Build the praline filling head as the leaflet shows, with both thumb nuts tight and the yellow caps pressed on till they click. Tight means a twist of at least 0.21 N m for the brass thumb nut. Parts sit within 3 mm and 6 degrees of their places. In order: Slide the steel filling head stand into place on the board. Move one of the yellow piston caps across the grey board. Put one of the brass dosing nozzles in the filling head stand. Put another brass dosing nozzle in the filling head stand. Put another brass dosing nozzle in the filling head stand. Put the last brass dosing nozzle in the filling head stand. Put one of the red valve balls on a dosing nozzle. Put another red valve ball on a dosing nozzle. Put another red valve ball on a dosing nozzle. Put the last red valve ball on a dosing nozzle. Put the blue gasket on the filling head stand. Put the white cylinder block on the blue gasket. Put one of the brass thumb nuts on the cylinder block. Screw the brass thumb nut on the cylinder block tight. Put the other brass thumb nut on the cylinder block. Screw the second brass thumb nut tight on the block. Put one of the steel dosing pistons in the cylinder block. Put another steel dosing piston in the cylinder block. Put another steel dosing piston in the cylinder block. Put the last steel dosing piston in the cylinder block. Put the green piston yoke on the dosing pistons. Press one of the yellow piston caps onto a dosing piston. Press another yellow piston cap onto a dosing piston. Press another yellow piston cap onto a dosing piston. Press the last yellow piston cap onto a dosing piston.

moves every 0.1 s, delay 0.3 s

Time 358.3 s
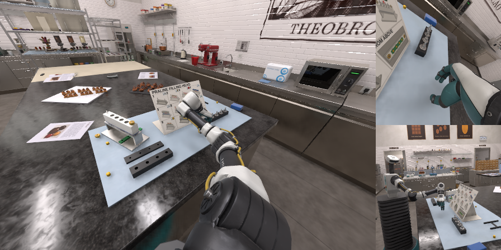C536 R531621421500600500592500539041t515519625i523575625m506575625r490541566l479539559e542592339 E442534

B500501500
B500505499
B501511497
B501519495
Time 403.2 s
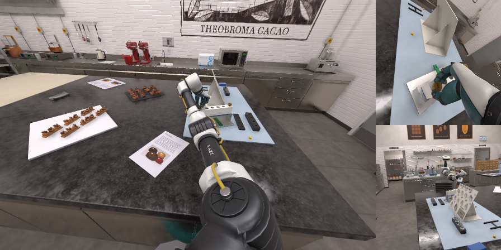C536 R525600443500600501566500576020t516531624i524566625m506567625r490542556l478542551e519577347 E442534

R501498497500452500500t499499500m500501500
R498497497500452500500i500499500
R497496497500458501500
R498496497500465501500t500498500i500499500r500500502l500499501
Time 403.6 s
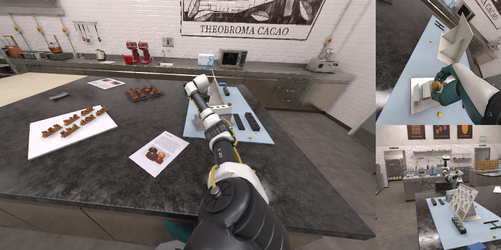C536 R526600443501600500517500599027t517527624i524569625m506569625r490541556l478542551e541579344 E442534

R499497497500468501500
R499498497501470501500t499504500i500496500m500496500r500499509l501497509
R498499497501479501500t499504500l501498508
R499499497500489500500t499504500i500495500m500495500r500500506
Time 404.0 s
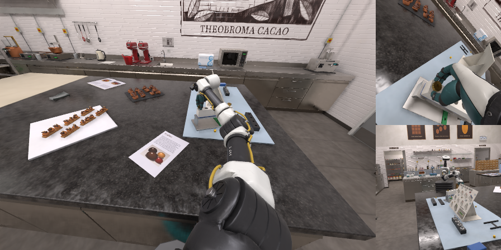C536 R526599443501600500466501594028t516526624i524568625m506569625r490541558l478541552e548572344 E442534

R500498497500498500500i500499500m500499500
R500498496500504500500t500511497i499496499m500496498r500500499l500500499
R501498496500514500500t501519494i499493498m500493497r500500497l501500497
R501498496500523500500t502521493i498491497m499491496
